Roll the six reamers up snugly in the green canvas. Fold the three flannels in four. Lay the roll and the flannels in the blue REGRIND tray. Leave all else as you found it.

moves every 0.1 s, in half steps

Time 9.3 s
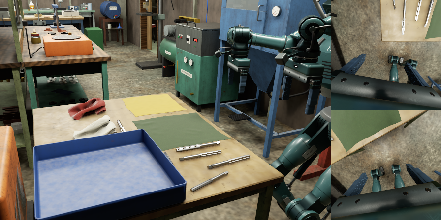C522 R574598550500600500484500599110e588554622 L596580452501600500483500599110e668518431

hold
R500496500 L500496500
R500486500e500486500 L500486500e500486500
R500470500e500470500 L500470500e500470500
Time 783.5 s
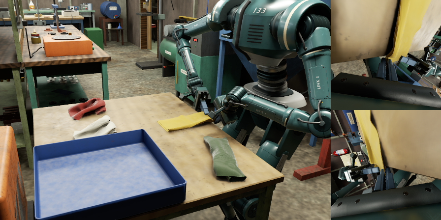C522 R547632558516540410493592539003e523557658 L556633542480573565465433565004e623597457

hold
R498502505
hold
R498502505
R498502505
hold
R498502505
hold
R498502505
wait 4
R498500505503500501500 L500502496
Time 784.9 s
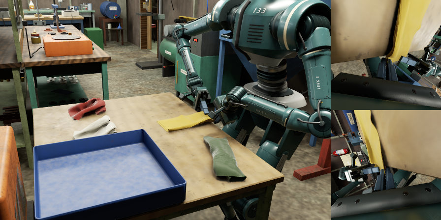C522 R547632558516540410493592540003e523557658 L556633542480573565465433565004e622597457

R497498504506500499500 L500498496
R494492501513498500500 L496492493497496499500
R493486499521496498500 L492486493497492499500
R492480497530494496500 L490478494497490499497
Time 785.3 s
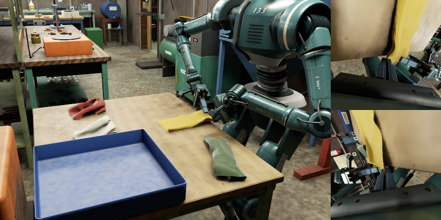C522 R546630558518550415493587549003e523554659 L555631542478574564462433564003e622597457

R491474496534492496500 L489474492497490499500
R488472495533494495500 L487472493498486496500
R488474495531500491500 L485474492501484493507
R487478493524508486500 L485476492503480487500
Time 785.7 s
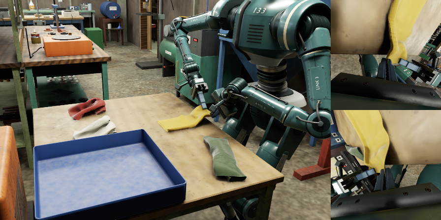C522 R544625556523565428495575566003e520549658 L553626541475575562455435561003e622598458

R486480494521514483500 L482478491505476484500
R481480494517518480500 L482480491508474480500
R481480494516520479500 L482482491509472478500
R481482494516522479500 L482482491509472478500
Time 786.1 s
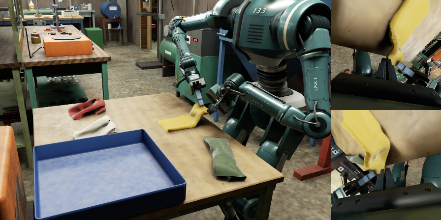C522 R540620554525571434517564575003e518547657 L548621539474575561434440545003e620600461

R481484494516524479500 L482482491509472478500
R479484495514524479500 L482482491509472478500
R479482495514524479500 L483484488508472476500
R479484495513524478500 L483486488508472476500
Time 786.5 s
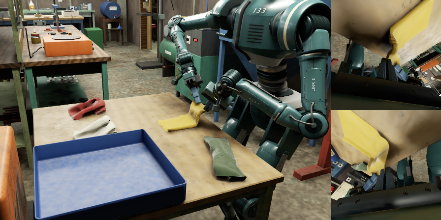C522 R537617553525574437536553577003e517546656 L545617538474575561419448529003e618601465

R479488493513524478500 L481486489509472478500
R477492494513526478500 L479490490509472478500
R479494493512528479500 L481494489509472478500
R479496493510528479500 L481494489509472478500
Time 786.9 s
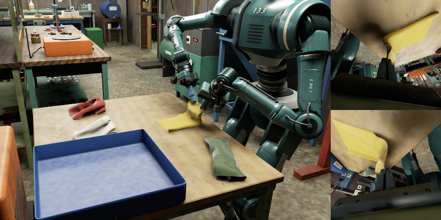C522 R533614551526575439558538572003e515546654 L541615536474574562408461508003e616603469

R479496493509528478500 L481494489508472476500
R477496494511528477500 L479496490508472476500
R477496494512528479500 L479496488509472478500
R477496494510528479500 L479496490509472478500
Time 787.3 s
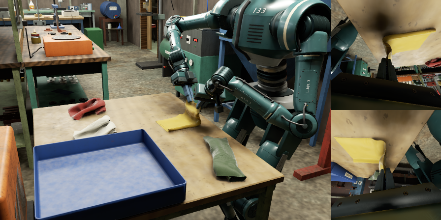C522 R529613550526575439577522560003e514546653 L536614534474574561404478486003e613605473

R479496493510528479500 L479496490509472478500
R479496493509528478500 L479494490507472479500
R476496492509528478500e490494489 L479494490508472476500
R476496492510528479500 L479498488508472476500e481502512
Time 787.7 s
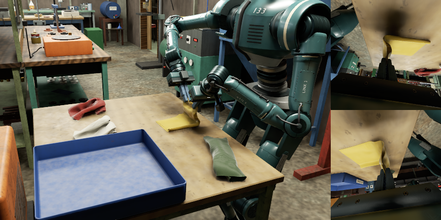C522 R524612547526574439591503542003e512546651 L531613532474575561407498463003e610606477

R473500491512528479500 L479498488509472478500
R470502490511528477500 L473500487509472478500
R467506488510528479500 L469506487509474478500
R464510487510528479500 L468510485509474478500
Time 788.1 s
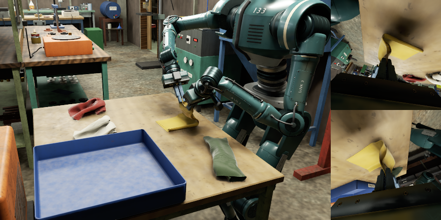C522 R519612545526575439596487525003e510546649 L526613530474575561416514448003e606606480

R463510485510528479500 L465510484509472478500
R464510487511528477500 L465508484509472478500
R464512487511528477500 L465508484507472479500
R464514487510526479500 L466512486507474479500
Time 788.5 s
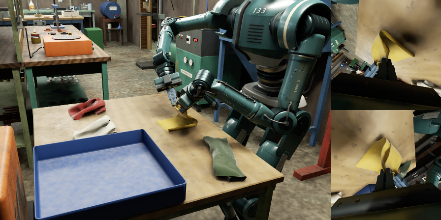C522 R510615542527575439595467502003e508547644 L518616526474575561434532432003e601606484

R464514487509526482500 L466514486508476480500
R464516487507524483500 L466516486507478483500
R467520488508520485500 L468520485505480484500
R472520489507516487500 L471520488504484487500
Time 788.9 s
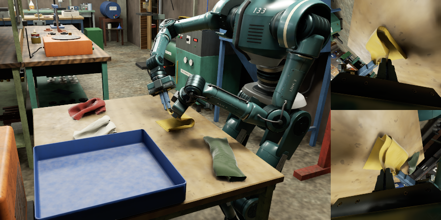C522 R503619539526575439589456484003e506549640 L511619523474575561450544425003e596605487

R478516491504512491500 L479516490504486489500
R484510495502508495500 L487510493
R492504497501504497500 L494504496501496497500
R498502501
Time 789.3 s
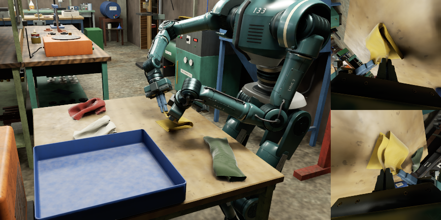C522 R500621537526575439586453479003e505551637 L508621522474575561456547424003e594605488

L499500498
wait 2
R498502501 L500502500
R497504499502500499500 L499504498501500497500
R494510496503500496500 L496510497502500495500
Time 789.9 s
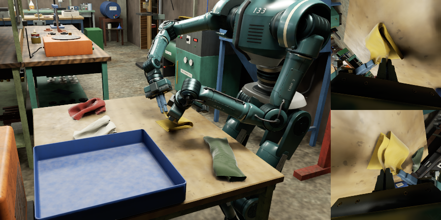C522 R500621538526575439586453479003e505551637 L508622521474575561456547424003e593604488

R489516496502502495500 L494514496502500495500
R487520496501502493500 L494520496502500495500
R487522493503500492500 L494522496504500494500
R488522495504500494500 L494522496504500494500
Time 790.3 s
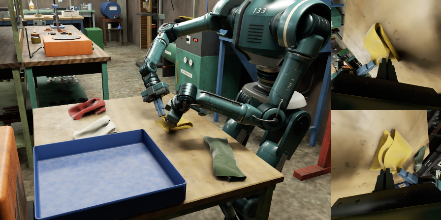C522 R498625537529574440583449478003e504554633 L507625521477575563458550425003e592604488

R490518494502500495500 L492518497504500494500
R492512497 L495510498
R496506500501500497500 L497506499
R498502501
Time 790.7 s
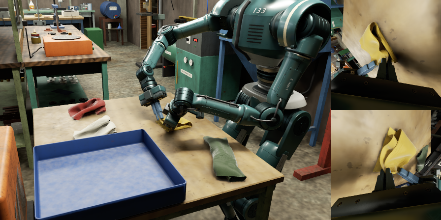C522 R496628536532574441581447478003e504556631 L505628520479574564459553426003e590603488

hold
R500500500
hold
R500500500500500500514 L500500500499500498514
hold
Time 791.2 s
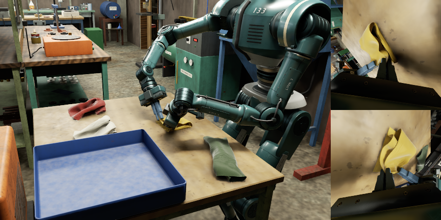C522 R496628536532574441581446477005e504556631 L506629520480574564460553426006e590603488

hold
hold
hold
L500498500
R500498500501500502500 L502498499
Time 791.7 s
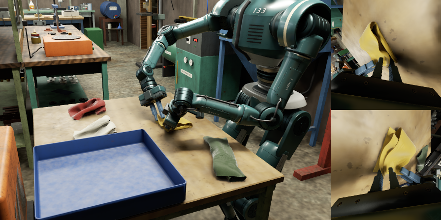C522 R496628536532574441581446477017e504556631 L506628520480574564460553425017e590603488

hold
R498498501 L501498497
R497496508 L503496492
R495492516 L507492483
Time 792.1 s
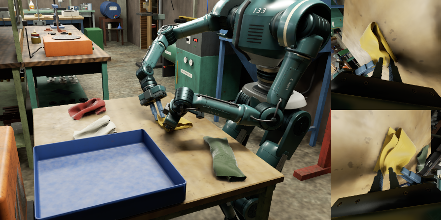C522 R496628536532574441582447477017e504556631 L506628520480574564460553425017e590603487

R490486525e503486519 L512488474
R487482531e505484522 L514484466
R486478534e506482526 L514478466
R488474533 L515474468
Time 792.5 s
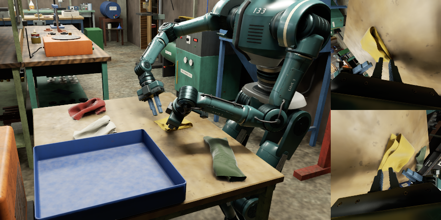C522 R493624542532574441582447477017e505553636 L509624513480574564460553425017e592604484

R491470531 L514468470
R491466527 L514466475
R495466525 L513468478e504496480
R496472522 L511472481e502496481
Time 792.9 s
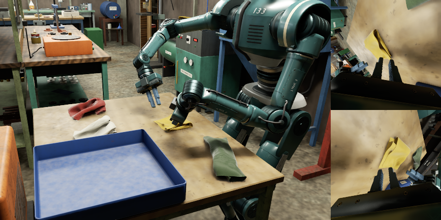C522 R491617549532574441582447477017e507549642 L512617508480574564460553425017e593603480

R496480515 L507480487
R497490508 L504490494
L501496497
R500500500
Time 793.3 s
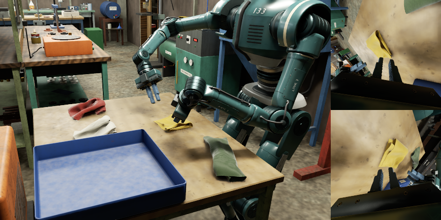C522 R491614551532574441582447477017e508547644 L513615506480574564460553425017e593603479

hold
L500500500
R500500500500498500523 L500500500500500500523
R500500500499496503500
R502498499500494504500 L501498497501500502500
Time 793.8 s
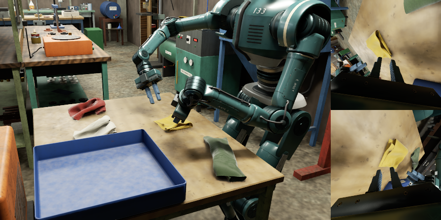C522 R491614551532574442582447478024e507547644 L513615506480574564460553425024e593603479

R502496499499484512500 L504494496502502508500
R504494498500470522500 L505492493502504513500
R504492496499458530500 L506490490501506515500
R507492496497450535500 L507488487501508520500
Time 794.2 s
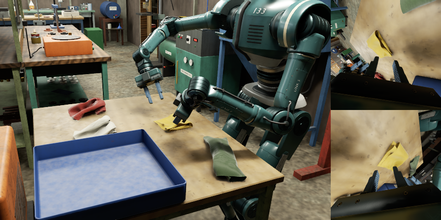C522 R492613551532578446590458492040e506546642 L514613505477572565455551427040e595603478

R507492496499448538500 L506488486502508521500
R507492496499448538500 L508486485502508521500
R504490496499448538500e489482487 L506486486501508520500
R505490497499446538500 L507486487501510520500
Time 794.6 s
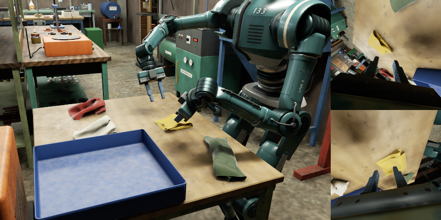C522 R493611550526587458594488533040e504544640 L516610501469567567442543431040e600604476

R506492495499446538500 L509488487502510521500
R510496493500446536500 L509486487502508521500
R513502487502444530500 L510486488502508521500
R517508480504442525500 L510488488502506521500
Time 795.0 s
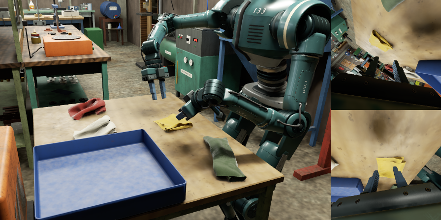C522 R495611548517593467573511568040e502542636 L518607499464562570431533435040e604605475

R522514473506440521500e478494451 L510490488502506521500
R526518471510440520500e476496438 L511490490500506522500
R527522469512440519500 L511488490500506522500
R526522467511438517500 L511488490500506522500
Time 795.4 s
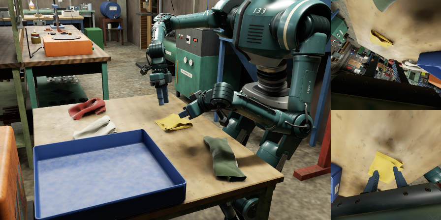C522 R501614542514597481534514593040e498542624 L520604497457555572424521439040e610605475

R526522467511438517500 L511490490500506522500
R527522469511438517500 L513490489502506521500
R527522469511440517500e490496427 L511490490502508521500
R526522471511444517500 L511490490501506520500
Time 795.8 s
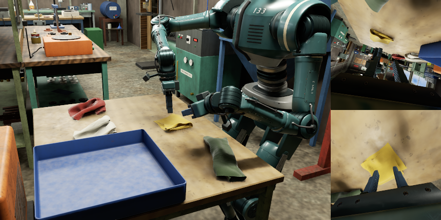C522 R506619536509599492493508599040e495543609 L522602495453548574419510442040e614606476

R521524476509454513500 L507492492499504516500
R515526481504466509500 L506494495500504513500
R508530489503480505500
R504532496
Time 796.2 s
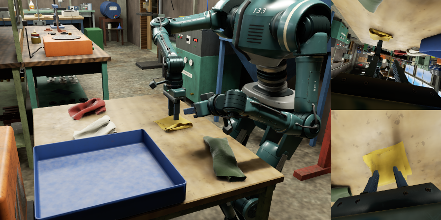C522 R510625531500600500461500592040e495544599 L524601493450542576416501445040e616606476

R502530499500498500500 L500498500
R500524500
R500516500
hold
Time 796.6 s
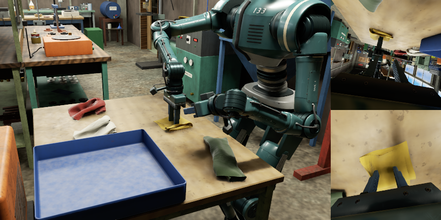C522 R510630531501600500460500592040e496548598 L524601493451542576416501445040e616606476

hold
R500500500
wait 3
R500502500
R500504500
R500504500
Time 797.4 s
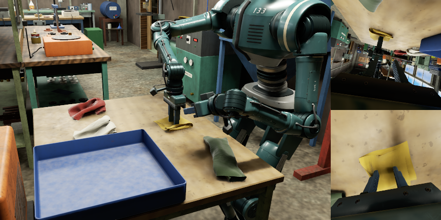C522 R510631531500600500460500592040e496548598 L524601493451542576416501445040e616606476

R500504500
R500504500
hold
R500502500
hold
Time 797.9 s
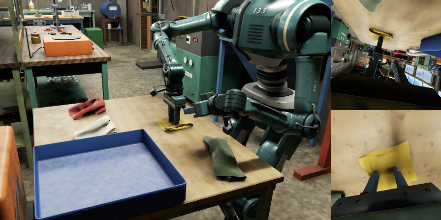C522 R510632531500600500460500592040e496548598 L524601493451542576416501445040e616606476

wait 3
R500502500
R500504500
hold
R500504500
hold
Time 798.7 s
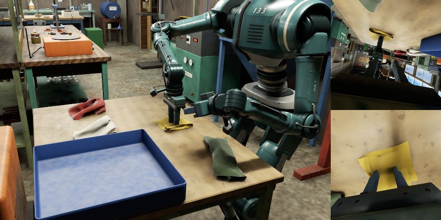C522 R510632531500600500460501592040e496549598 L524601493451542576416501445040e616606476

hold
hold
R501502502
R500502504501502502500
R498504510501506502500
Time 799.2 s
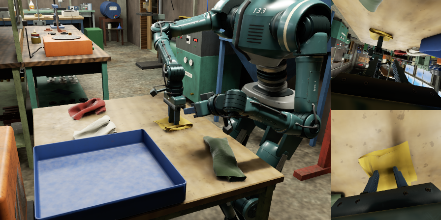C522 R510632531500600500461500592040e496549599 L524601493451542576416501445040e616606476

R496504518500510500500
R493502530502516499500
R491502540502522499500
R490504547500526500500
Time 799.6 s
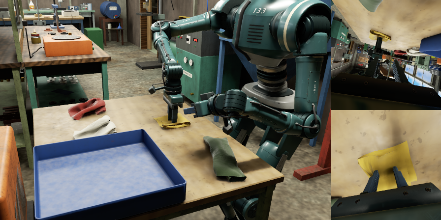C522 R508632537500600500474500596040e496549604 L524601493451542576416501445040e616606476

R488504551500528500500
R488504553501530502500
R488504553503530501500
R488502555502528499500
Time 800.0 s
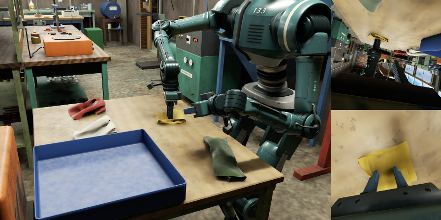C522 R506632548500600500494500600040e497548615 L524601493451542576416501445040e616606476

R488502555502528499500
R488504553500530500500
R488504553501530502500
R488502553503530501500
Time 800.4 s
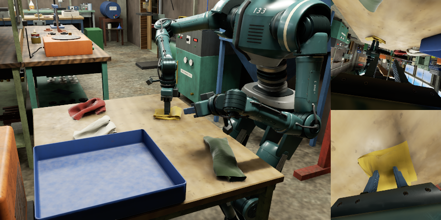C522 R503632557500600499513501599040e499548626 L524601493451542576416501445040e616606476

R489502555502530499500
R489504555500530500500
R491504554500528500500
R494502555502528499500
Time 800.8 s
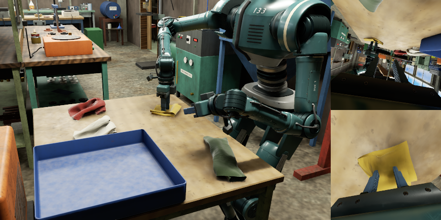C522 R501632570500600499536501593040e503547637 L524601493451542576416501445040e616606476

R498504555502528499500
R501504555503528501500
R504502556503526501500
R504504556500526500500
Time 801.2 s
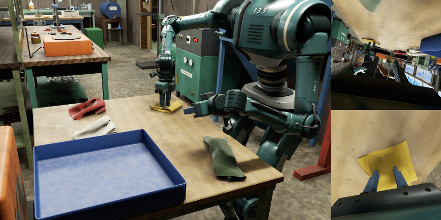C522 R501632581500600500553500585040e509545647 L524601493451542576416501445040e616606476

R505504555500526500500
R505502555502528499500
R505504555502528499500
R505504554502526499500
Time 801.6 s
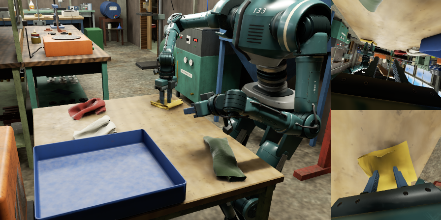C522 R502632592500600500569500573040e516543656 L524601493451542576416501445040e616606476

R505502555502526499500
R505504555500526500500
R505504555500526500500
R505502555502526499500
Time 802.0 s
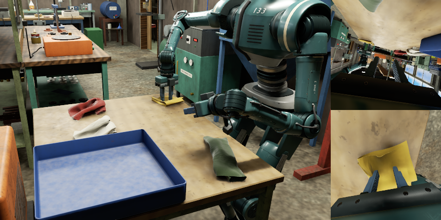C522 R503632603500600500581501559040e524540664 L524601493451542576416501445040e616606476

R508502556502526499500
R512504555502524499500
R516504550502522499500
R517504543502518499500
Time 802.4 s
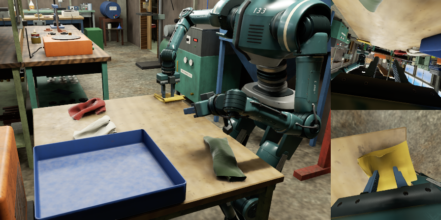C522 R505632614500600500590500544040e532537670 L524601493451542576416501445040e616606476

R515504535500514500500
R513504527500508500500
R508504516502504499500
R504502507502502499500
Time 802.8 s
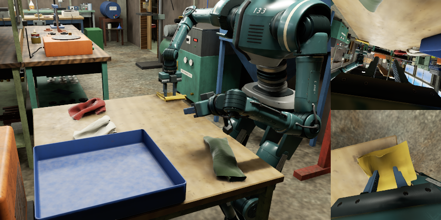C522 R507632618500600500592500540040e536535672 L524601493451542576416501445040e616606476

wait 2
R501504502
hold
R500498500500500500520
R501496502
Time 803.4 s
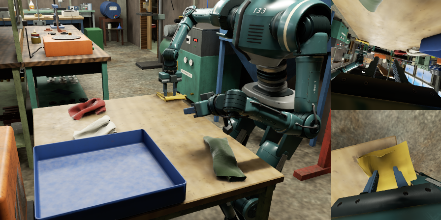C522 R507632618500600500592500539041e537535672 L524601493451542576416501445040e616606476

R497488499
R495472494500498500500
R487458484500492500500
R477450471501486502500
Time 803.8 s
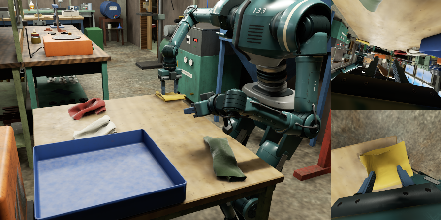C522 R507628617500600500591500540060e538534673 L524601493451542576416501445040e616606476

R466452459500480504500
R458460447501472506500
R454466440501468506500
R450470436499466507500
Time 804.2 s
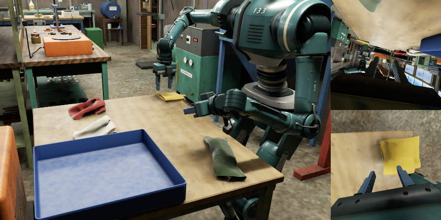C522 R499618608496600500583503556060e531536669 L524601493451542576416501445040e616606476

R450472436499466507500
R450472436499464507500
R450472436500464509500
R451472437500466509500e451498455
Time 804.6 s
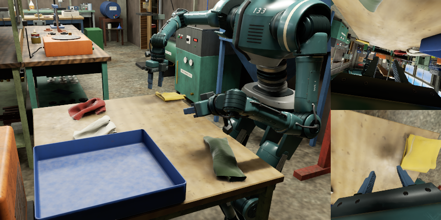C522 R487611592490599498563508577060e520538660 L524601493451543576416501445040e616606476

R450472436500466509500
R450474436500466509500
R452478437500466509500
R454484436500466509500
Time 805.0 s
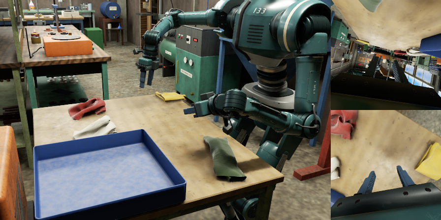C522 R477606578485599495541511591060e510538650 L524601493451542576416501445040e616606476

R456490435503466510500
R458496434504466512500
R461500435504466512500
R461502435505466511500
